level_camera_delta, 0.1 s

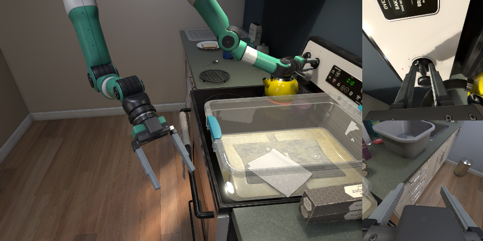R -29 411 387, 46 54 -71, -84 0 -55, 80. L 590 435 1076, 83 16 54, -21 98 3, 27. Base. Camera 1522, -2 56 83, 100 3 0

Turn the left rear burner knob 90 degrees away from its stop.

R500500500 L501499500500499501501 B500500500
